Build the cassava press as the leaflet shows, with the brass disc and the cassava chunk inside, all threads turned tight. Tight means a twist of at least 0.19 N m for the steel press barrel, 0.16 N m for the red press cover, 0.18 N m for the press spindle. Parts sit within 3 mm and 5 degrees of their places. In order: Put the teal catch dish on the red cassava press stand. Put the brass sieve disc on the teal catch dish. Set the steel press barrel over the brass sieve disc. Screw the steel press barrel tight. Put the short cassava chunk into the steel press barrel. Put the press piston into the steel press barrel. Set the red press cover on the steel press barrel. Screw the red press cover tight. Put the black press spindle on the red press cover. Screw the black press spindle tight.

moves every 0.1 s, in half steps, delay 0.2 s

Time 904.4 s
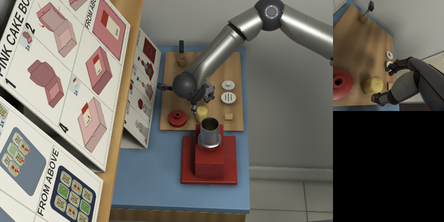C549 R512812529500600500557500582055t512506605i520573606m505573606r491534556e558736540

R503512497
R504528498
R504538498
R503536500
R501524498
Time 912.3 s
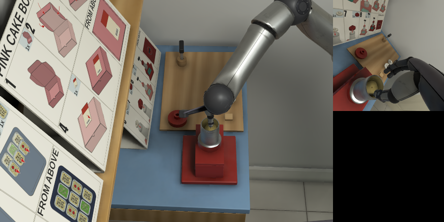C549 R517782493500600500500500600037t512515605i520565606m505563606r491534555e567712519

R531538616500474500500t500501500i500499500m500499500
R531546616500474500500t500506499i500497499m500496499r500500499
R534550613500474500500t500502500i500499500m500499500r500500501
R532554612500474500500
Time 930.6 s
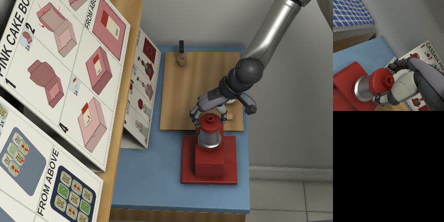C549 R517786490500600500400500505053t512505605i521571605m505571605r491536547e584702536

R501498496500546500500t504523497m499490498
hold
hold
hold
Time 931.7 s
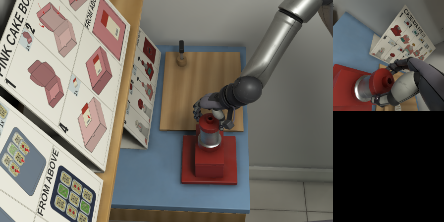C549 R516786490500600500417500556057t512503604i520572605m504572605r491536547e582700520

Rt500496500m501507500r500498505
Ri500504500m501504500r500498506
Rr500499505
Rr500500504
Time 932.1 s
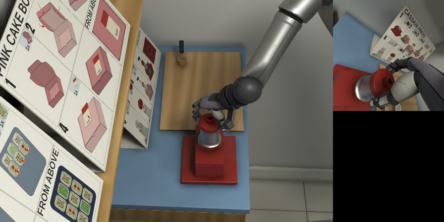C549 R516786490500600500417500556068t512498604i520578605m505579605r491535548e582700520

R501496498
R501490498
R500476500
R499466502
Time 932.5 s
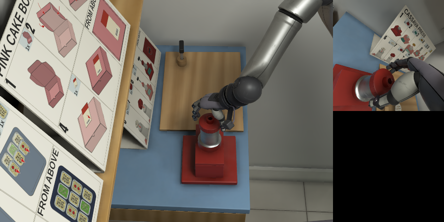C549 R516786490500600500417500556071t512497604i520580605m505581605r491534555e582700520

R485472509
R469488516
R464508509
R468520495
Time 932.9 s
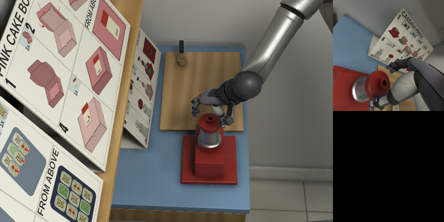C549 R516782491500600500417500556071t512497604i520580605m505581605r491534555e583699522

R466520485
R457512483
R447510505t503502501
R442508530502502501500t505504501
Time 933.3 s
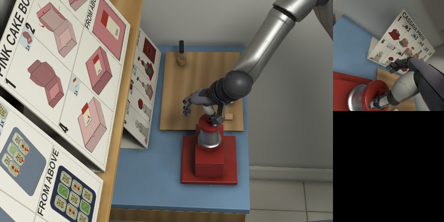C549 R510783491501600500417500556072t510496604i520580605m505581605r491534555e579702522

R461508556t506506501
R490506569t504509502e512496533
R528506564t502510502
R553506552t499510502
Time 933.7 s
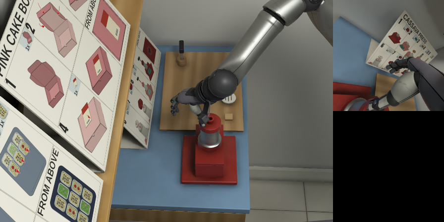C549 R502784493501600500418501557076t512492603i520580605m505581605r491534555e574706523

R570508522502502501500t496510501
R575508494t495509501
R560510464t493508500
R541510443t492505500
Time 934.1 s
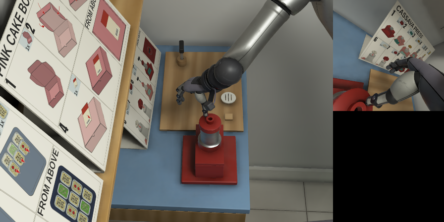C549 R507784503500600499418501557071t519497605i520580605m505581605r491534555e580702529

R512512432t491501500
R483512432503500500500t493496500
R456512446t496491500
R437512466t501489500
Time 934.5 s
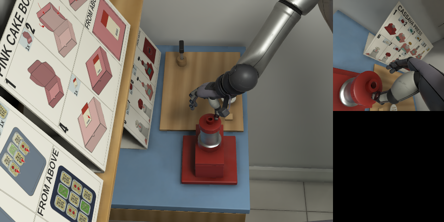C549 R515783496500600499419501558059t512509605i520580605m505581605r491534555e583700525

R432512498502502501500t505490500
R437510529t508493500
R460508555t511497501e490510518
R484504570t511503501
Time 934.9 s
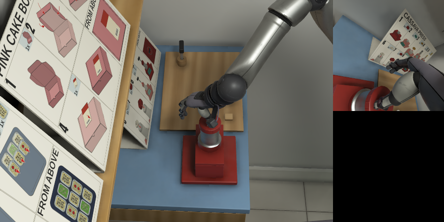C549 R508784490501600500419501558068t503500604i520580605m505581605r491534555e576704520

R518504566t509507502
R544504557t505510502
R564506532502502501500t500509502
R575508507t496509501
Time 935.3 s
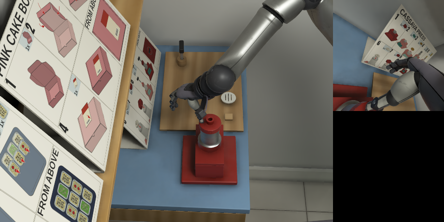C549 R502785499501600499419501559077t516491603i520580605m505581605r491534555e576705525

R568508473t495508501
R552508450t494506501
R525510432504500501500t492501500
R497512428t490497500
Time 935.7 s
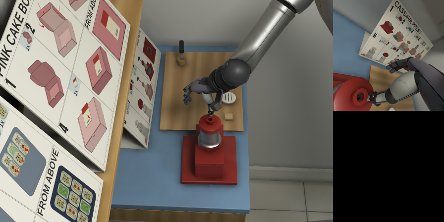C549 R512784502500600498420501560067t523501605i520580605m505581605r491534555e582701528

R466512438503502500500t492494499
R445512457t495491499
R433512487t500489499
R433510515t505491500
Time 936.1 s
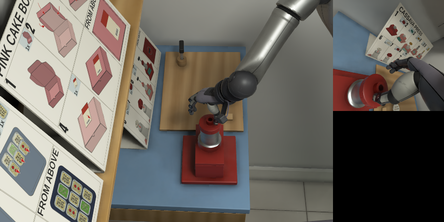C549 R513784492500600500420500560061t509507605i520580605m505581605r491534555e580701521

R450508545t508495501e483514512
R472506565t510499501
R504504571t509504502
R533504564502502501500t506507502
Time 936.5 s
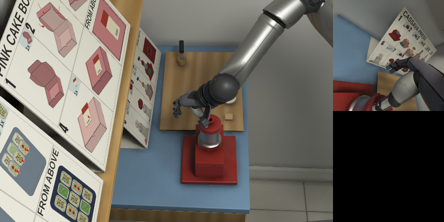C549 R502785492501600500420501560076t506492603i520580605m505581605r491534555e574706520

R558504543t502509502
R574506517502502501500t498510502
R572508484t495509501
R561508460t493508501
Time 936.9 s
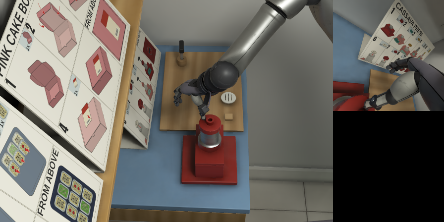C549 R504785502501600499421501561077t519491604i520580605m505581605r491534555e578703527

R535510438
R510512428503500500500t490499500
R477512434t490495499
R452512448t493492499
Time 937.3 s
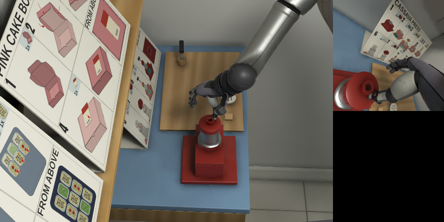C549 R514784500500600499422501562063t520505605i520580605m505581605r491534555e582700526

R435514475503502500500t498489499
R432512504t504490500
R444510534t507493500e477520502
R463506558t510498501
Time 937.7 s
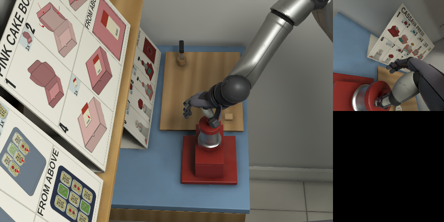C549 R510785490501600499422501562065t504503604i520580605m505581605r491534555e576703519

R492504569t511503502
R521504569t508507502
R549504551t504509502
R570504529502502501500t500510502
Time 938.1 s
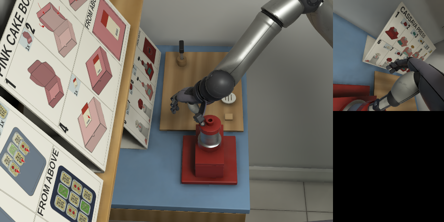C549 R501786497501600500422501563078t512490603i520580605m505581605r491534555e574706522

R573506496t497510501
R568508471t494508501
R545510449t493504500
R521512440503500500500t491497500
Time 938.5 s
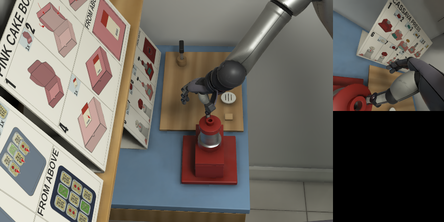C549 R509785504500600499423501563071t521497604i520580605m505581605r491534555e581702528

R502512447t491490500
R492512462503500500500t495485499
R501502470t500482499
R515490469t504479499
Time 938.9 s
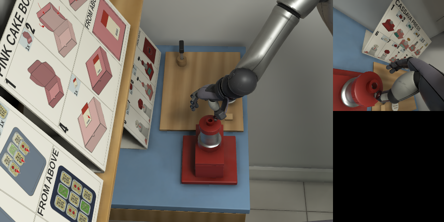C549 R515785496500600499423501564055t509513604i520580605m505581605r491534555e581701523

R521490468t507481498
R516492477t505494500
R509500486t503503501
Rt502506502
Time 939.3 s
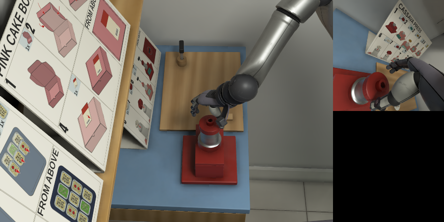C549 R516784491501600500423500564074t509494603i520580605m505581605r491534555e581700520

hold
Rt500503500
hold
hold
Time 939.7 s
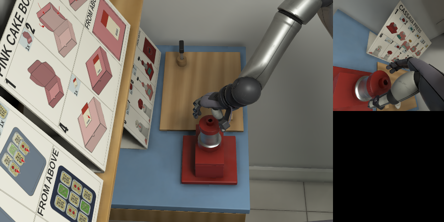C549 R517784489500600500423500564072t512496604i520580605m505581605r491534555e581700519

hold
hold
R500500500
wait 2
R500514503e498500490
R502528504
R502528504
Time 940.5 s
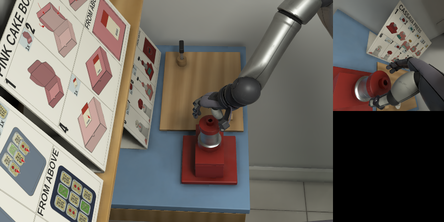C549 R516784490500600500423500564070t512498604i520580605m505581605r491534555e581700519

hold
hold
hold
hold
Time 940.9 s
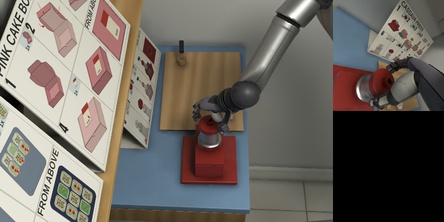C549 R516788490500600500423500564070t512498604i520580605m505581605r491534555e580701518

Rt500509500i500492500m500492500
R501498498500502500500t500513500i500488500m500488500
R501498498500506500500t500513500i500489500m500488500
R501498498500510500500t500501500i500501500m500501500
R500498500500522500500t501509500i499500500m500499499r500500499
